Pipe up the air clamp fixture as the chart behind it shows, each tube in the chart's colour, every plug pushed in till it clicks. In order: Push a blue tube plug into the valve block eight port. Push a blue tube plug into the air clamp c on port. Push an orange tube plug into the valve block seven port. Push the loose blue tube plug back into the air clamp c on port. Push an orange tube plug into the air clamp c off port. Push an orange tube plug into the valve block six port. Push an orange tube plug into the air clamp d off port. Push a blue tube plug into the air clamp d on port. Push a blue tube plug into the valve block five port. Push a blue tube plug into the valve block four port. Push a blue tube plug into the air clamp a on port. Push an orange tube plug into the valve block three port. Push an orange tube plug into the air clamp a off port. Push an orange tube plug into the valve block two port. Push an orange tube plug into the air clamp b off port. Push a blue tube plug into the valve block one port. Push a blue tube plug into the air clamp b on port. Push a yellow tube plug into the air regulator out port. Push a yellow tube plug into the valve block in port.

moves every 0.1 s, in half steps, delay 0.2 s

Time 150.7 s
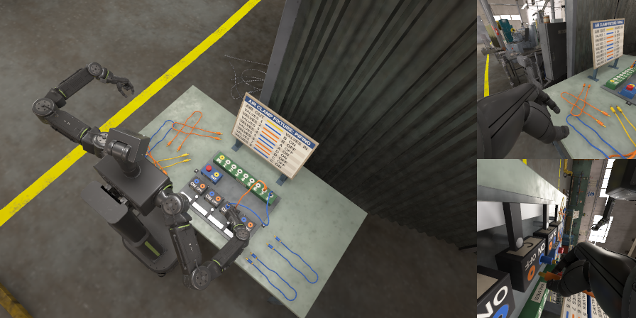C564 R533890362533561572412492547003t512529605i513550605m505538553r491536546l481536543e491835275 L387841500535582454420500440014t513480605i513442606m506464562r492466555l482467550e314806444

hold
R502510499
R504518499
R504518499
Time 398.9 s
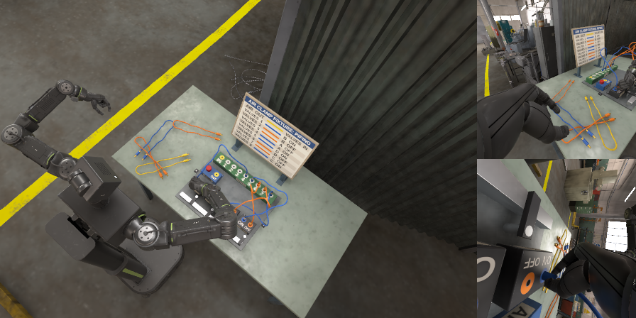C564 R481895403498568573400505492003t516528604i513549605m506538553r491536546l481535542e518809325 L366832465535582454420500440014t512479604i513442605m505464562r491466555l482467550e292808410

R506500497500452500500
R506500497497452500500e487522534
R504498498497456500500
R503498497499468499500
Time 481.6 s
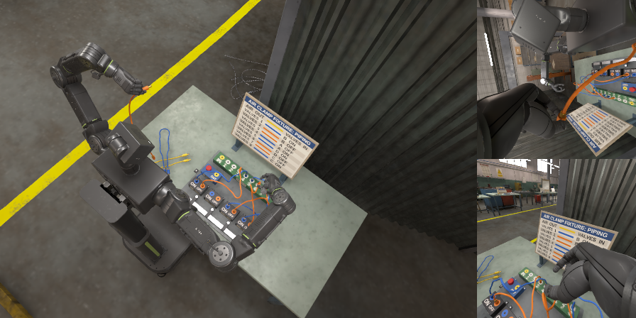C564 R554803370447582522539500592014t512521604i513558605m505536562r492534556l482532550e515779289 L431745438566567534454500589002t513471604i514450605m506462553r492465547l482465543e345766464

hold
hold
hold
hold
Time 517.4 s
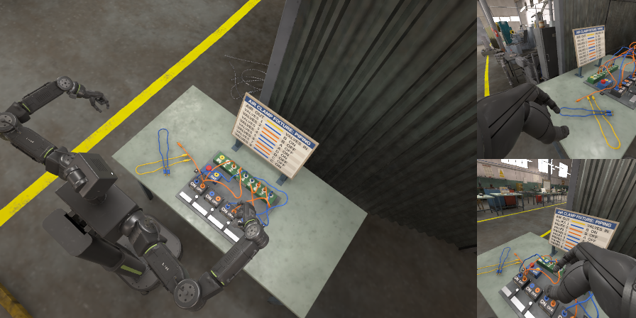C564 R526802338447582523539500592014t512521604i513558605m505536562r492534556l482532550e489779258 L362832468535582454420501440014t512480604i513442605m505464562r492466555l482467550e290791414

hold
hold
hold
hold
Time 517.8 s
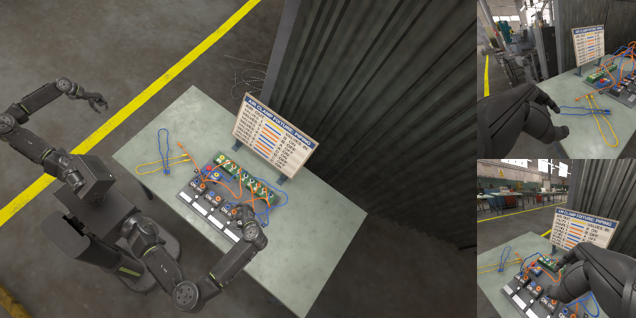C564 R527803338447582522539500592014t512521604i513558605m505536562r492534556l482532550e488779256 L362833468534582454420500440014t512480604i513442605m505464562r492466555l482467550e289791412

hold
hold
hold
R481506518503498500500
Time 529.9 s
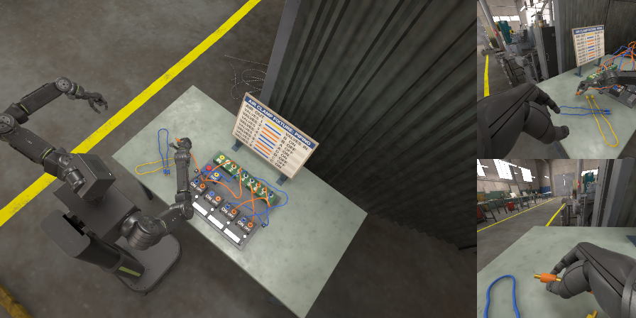C564 R453893463447571547567501574003t511527605i514548606m505538553r491536547l482535543e467862350 L362833468535582454420500440014t512480604i513442605m505464562r492466555l482467550e289791412

R497322489494478495500t508538479i508463475
R495322487497472492500t509539477i508462473
R494322489500468489500e556404542
R494322489502464486500t510539477e566380540
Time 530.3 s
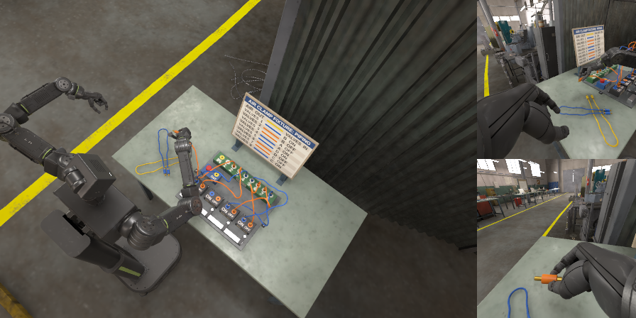C564 R453865462445574539560503580002t508528604i514548606m505538553r491536547l482535543e477854353 L362833468535582454420500440014t512480604i513442605m505464562r492466555l482467550e289791412

R495322487505460483500e566364535
R495320485508458483500e560352529
R498322479509456481500e545360523
R506328464506454479500t517535480i507464474e534372513
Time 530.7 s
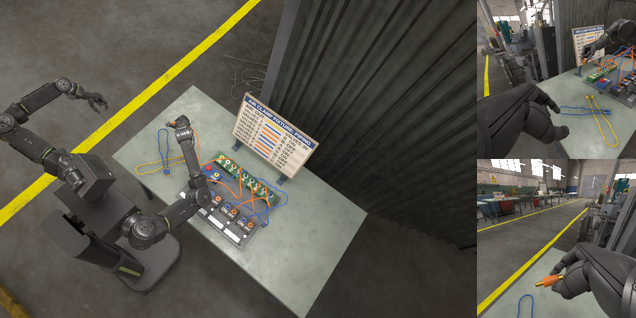C564 R451837460445578529543498590000t502531602i515547606m505538553r491536547l482535543e487837359 L362833468535582454420500440014t512480604i513442605m505464562r492466555l482467550e289791412

R515336443502452474500t520524487i504484487e534368499
R530358416498452470500t508511494i499503506e549360469
R543382395493454466500t503480511i493529519m500497510r500498508l500498507e555354439
R538422413495468473500t503482511i495525516e541394445
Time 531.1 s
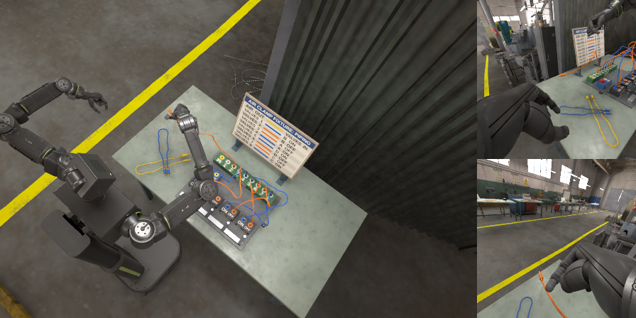C564 R453810454449585517518491598000t509553593i520516588m505539552r491536547l482535543e494815362 L362833468535582454420500440014t512480604i513442605m505464562r492466555l482467550e289791412

Re520440467
Ri498511505
Rt504494503
R501498499t505492502i498508503
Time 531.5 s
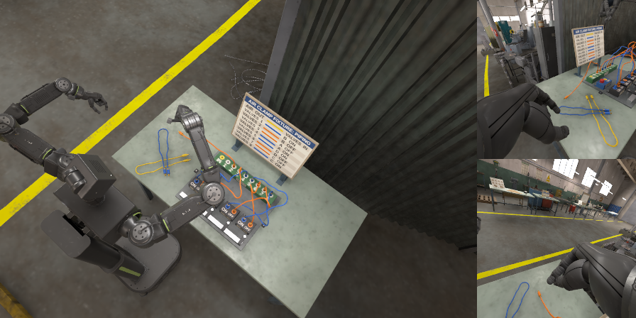C564 R458798441460591508500492600000t508543601i516532601m506537561r491534555l482533550e502796353 L362832467535582454420500440014t512480604i513442605m505464562r492466555l482467550e288791412

Rt505492502i499508503
hold
Rt505497502i500505503m500500499r500500499l501500499
Rm500500498r500500498l501500498
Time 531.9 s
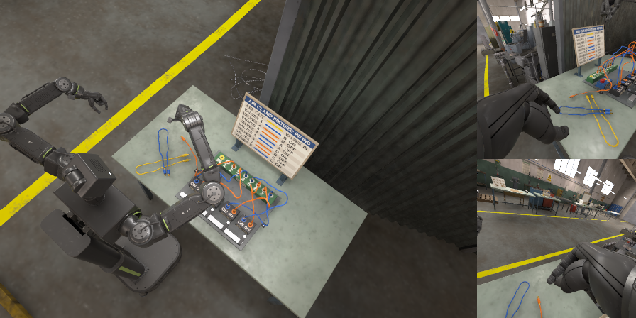C564 R458798442460591507500492600000t507541601i516532601m506536562r491534555l482533550e502795353 L362833468535582454420500440014t512480604i513442605m505464562r492466555l482467550e289791412

Rt504496502i500507503m500500497r500500498
Rt504495502i500507503m500500499
Rt504495502r500500501
Rm500500501l500500501
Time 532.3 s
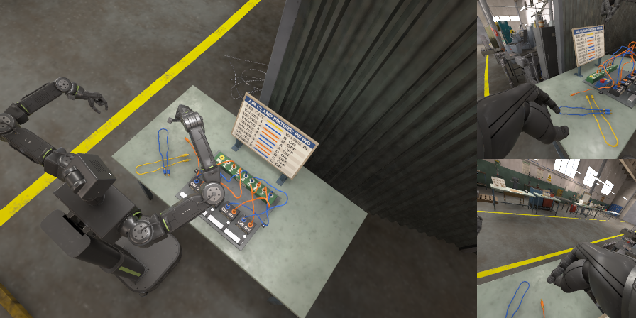C564 R458798441460591507500492600000t507541602i516534602m506536560r491534553l482533548e502795353 L362833468535582454420500440014t512480604i513442605m505464562r492466555l482467550e289791412

Rm500500501
hold
Rt503496502
Ri501505502
Rt503496501
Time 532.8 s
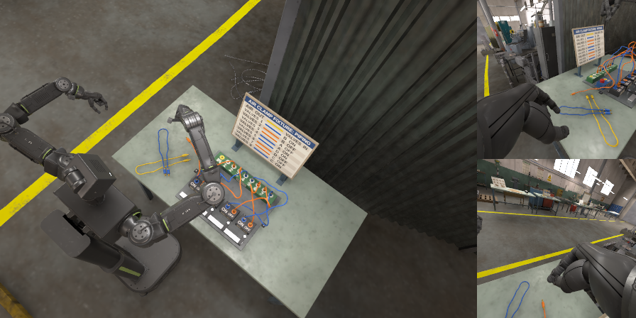C564 R458798441460591507500492600000t507539602i516536603m506536561r491534554l482533549e502795353 L362833468535582454420500440014t512480604i513442605m505464562r492466555l482467550e289791412

Rt503495501i501505502m500500501
Rt503496501
Rt503498501i501503501
Ri501502501m500500499r500500499
Rt502499501i501502501m500500498l500501499
R500500497i501501501m500500498r500500498l500500499
R503520500500510500500t502496501i500504501r500500499l500500499e505502491
R504548504499522501500t502489501i499512503m500500501r500500501l500500501e510510487
R509590511500538503500t501483502i498520503m500500503e514526483
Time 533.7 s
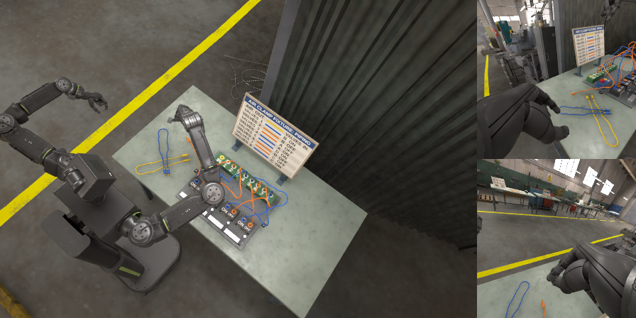C564 R458798441460591507500492600000t508539602i518536603m506536560r492534553l482533548e502795353 L362833468535582454420500440014t512480604i513442605m505464562r492466555l482467550e289791412

R512628517499554504500t501484501i498519502r500500502
R515652519500564506500t501490501l501500501
R513662521500568506500i499505500
R512666522500570506500t502498501i499502500
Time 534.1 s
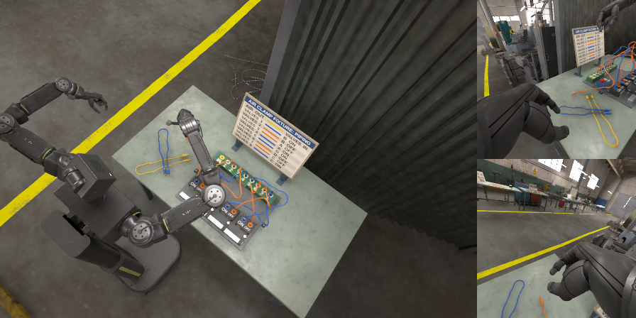C564 R460810444461591514518493598007t509525604i516553606m506536562r492534554l482533549e504799350 L362833468535582454420500440014t512480604i513442605m505464562r492466555l482467550e289791412

R512666522502570504500i498501500
R513666524504564507500
R515666525507556510500e465598517
R519666526512544514500t501501500e463602507
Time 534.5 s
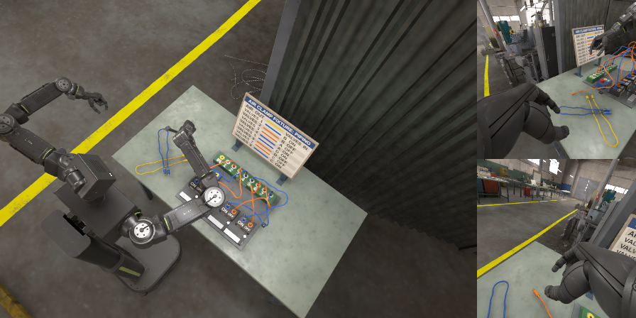C564 R462837448466590528555495584014t511520604i515558606m505536562r492534555l482533550e503811351 L362833468535582454420500440014t512480604i513442605m505464562r492466555l482467550e289791412

R521668525516532518500i499500499e462604497
R522670526519520521500e461602488
R525670526522510523500t501500500
R525656523522502523500
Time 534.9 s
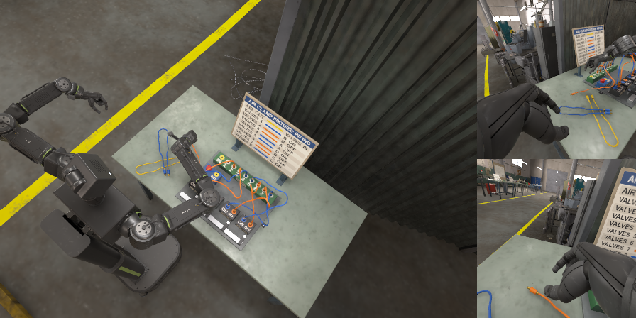C564 R465865454468586541576497565014t512521604i513558606m506536562r492534555l482533550e497827353 L362833468535582454420500440014t512480604i513442605m505464562r492466555l482467550e289791412

R523636519522500521500
R519608515517500516500
R514582511515500514500
R509552505
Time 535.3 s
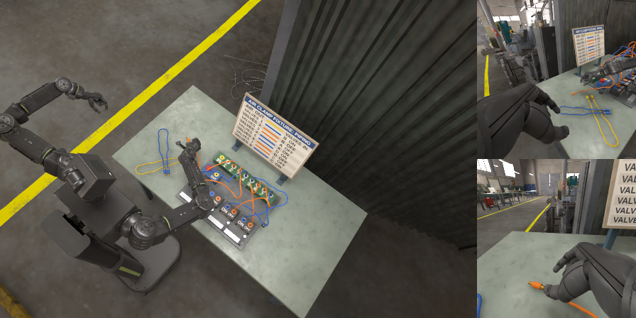C564 R469890459459575552578499563014t513521604i513558605m506536562r492534555l482533550e490843351 L362833468535582454420500440014t512480604i513442605m505464562r492466555l482467550e289791412

R507526501
hold
hold
hold
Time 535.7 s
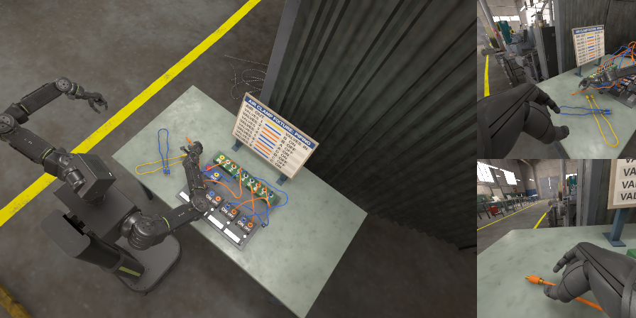C564 R470901461455570556578500563014t513521604i513558605m506536562r492534555l482533550e485849351 L362833468535582454420500440014t512480604i513442605m505464562r492466555l482467550e289791412

R496502507
R491506519
R483512533e465494544
R479516546
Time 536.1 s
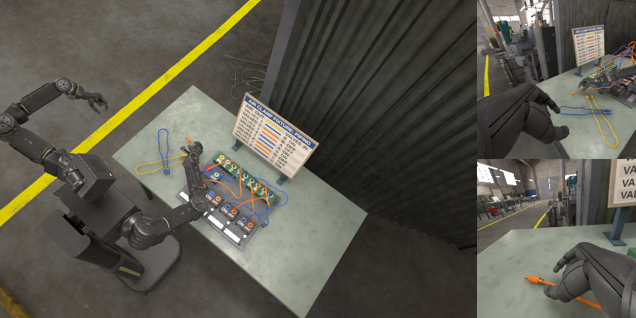C564 R470902461455569556578500563014t513521604i513558605m506536562r492534555l482533550e484849351 L362833468535582454420500440014t512480604i513442605m505464562r492466555l482467550e289791412

R478524550501500499500
R479532546
R485534530
R492532512
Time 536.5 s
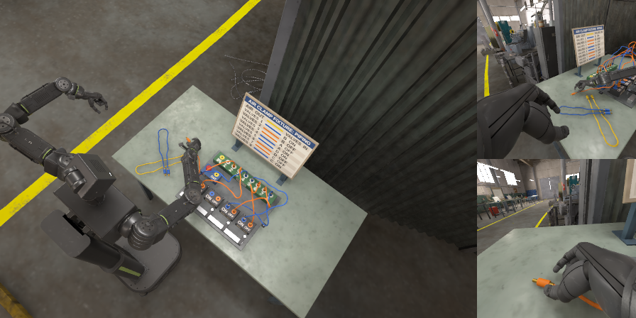C564 R467905468455569556578500563014t513521604i513558605m506536562r492534555l482533550e477849359 L362833468535582454420500440014t512480604i513442605m505464562r492466555l482467550e289791412

R497522500
hold
hold
hold
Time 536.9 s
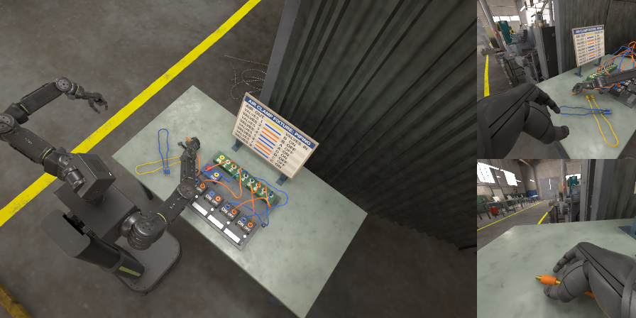C564 R465910473455569556578500563014t513521604i513558605m506536562r492534555l482533550e468849365 L362833468535582454420500440014t512480604i513442605m505464562r492466555l482467550e289791412

hold
hold
hold
hold
hold
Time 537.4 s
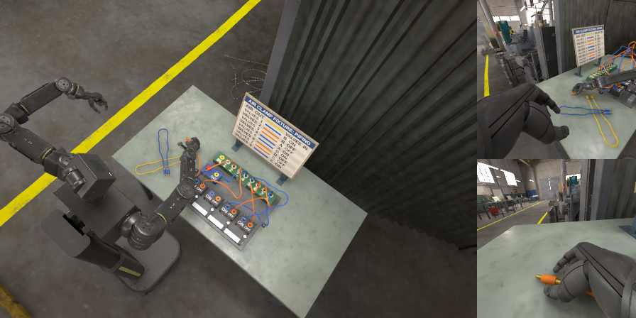C564 R465911473455569556578500563014t513521604i513558605m506536562r492534555l482533550e467849365 L362833468535582454420500440014t512480604i513442605m505464562r492466555l482467550e289791412

R498496496
hold
hold
R501498496
hold
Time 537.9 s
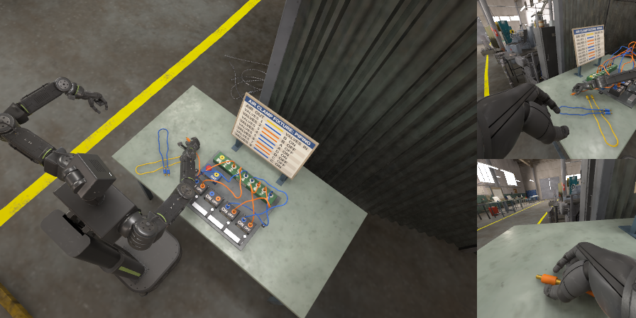C564 R465910473455569556578500563014t513521604i513558605m506536562r492534555l482533550e467849365 L362833468535582454420500440014t512480604i513442605m505464562r492466555l482467550e289791412

hold
R501502496
R501504496500498500500t500503500i500499500
Rt500505500i500496500
Rt500505500
Rt500504500i500496500
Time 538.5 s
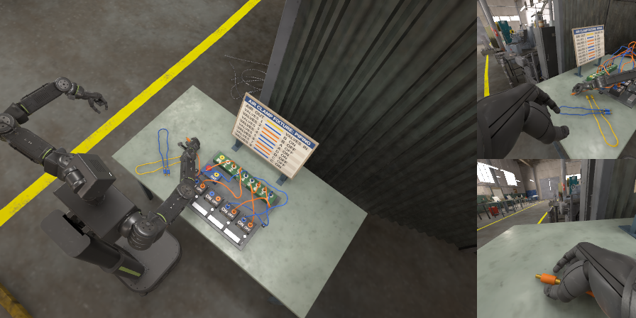C564 R465911472455569556578500563013t513521604i513558605m506536562r492534555l482533550e467849365 L362833468535582454420500440014t512480604i513442605m505464562r492466555l482467550e289791412

Rt500504500i500496500
Rt500504500i500496500
Rt500504500i500496500
Rt500505499i501496499
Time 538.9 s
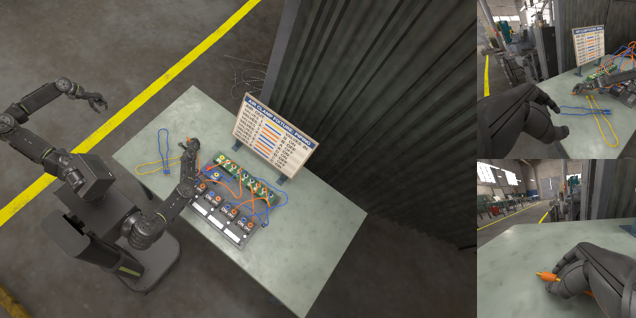C564 R465911472455569556577500563005t513527605i513553605m506536562r492534555l482533550e467849365 L362833468535582454420500440014t512480604i513442605m505464562r492466555l482467550e289791412

Rt502516494i503485494m500500498r500500499l500500499
Rt503526489i505475489m500500497r500500498l500500498
Rt503528487i505473487
R498498496m500500497r500500498l501500498
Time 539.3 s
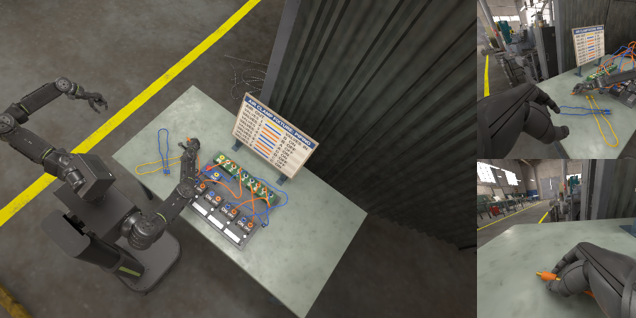C564 R465911472455569556577500563002t513529605i513551605m506536562r492534555l482533550e467849365 L362833468535582454420500440014t512480604i513442605m505464562r492466555l482467550e289791412

Rm500500497r500500498l501500498
R500494494r500500498
R501492496m500500497r500500498l500500498
R501492496
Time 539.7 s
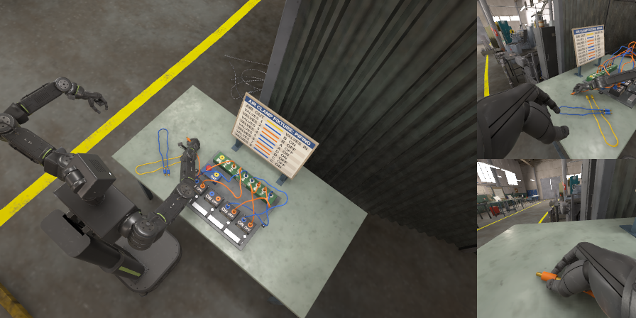C564 R465911472455569556577500563001t513529604i513550605m506537558r492534552l483533547e467849365 L362833468535582454420500440014t512480604i513442605m505464562r492466555l482467550e289791412

Rm500500497r500500498l500500498
hold
Rm500501498r500501498l500501498
hold
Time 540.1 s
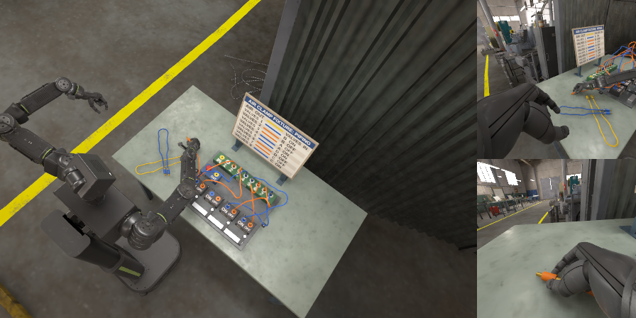C564 R465911472455569556577500563001t513529604i513550605m506537555r492534550l482533545e468849365 L362833468535582454420500440014t512480604i513442605m505464562r492466555l482467550e289791412

hold
R498472493
R497442492501498501500r500501499l500501500
R495402485502494504500e583466471
R495374479503492506500e595448469
